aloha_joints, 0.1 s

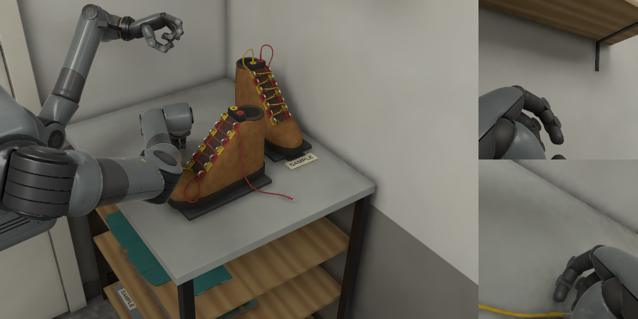R joints 61 -1 -68 53 55 -43 5, 585 223 5, -2 1 -100, 50 87 0, 6, tips 17 30 107, 25 62 109, 6 44 75, -13 40 67. L joints 30 12 31 103 73 -80 -3, 637 248 334, 24 -85 -47, -80 10 -59, 3, tips 18 -32 108, 25 -60 109, 6 -44 75, -13 -40 67. Torso joints 663. Base. Camera -100 -944 951, 51 64 -58, 78 -62 0
[0.526, 0.211, 0.534, 1.799, 1.280, -1.395, -0.055, 0.03, 0.018, -0.032, 0.108, 0.025, -0.060, 0.109, 0.006, -0.044, 0.075, -0.013, -0.040, 0.067, 1.073, -0.026, -1.192, 0.928, 0.962, -0.759, 0.093, 0.07, 0.017, 0.030, 0.107, 0.025, 0.062, 0.109, 0.006, 0.044, 0.075, -0.013, 0.040, 0.067, 0.663, 0.000, 0.000, 0.000]

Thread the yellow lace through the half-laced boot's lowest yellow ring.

[0.527, 0.211, 0.535, 1.797, 1.281, -1.395, -0.055, 0.03, 0.018, -0.032, 0.108, 0.025, -0.060, 0.109, 0.006, -0.044, 0.074, -0.013, -0.041, 0.067, 1.069, -0.037, -1.196, 0.907, 0.962, -0.746, 0.086, 0.06, 0.017, 0.030, 0.107, 0.025, 0.062, 0.109, 0.006, 0.044, 0.075, -0.013, 0.040, 0.067, 0.663, 0.000, 0.000, 0.000]
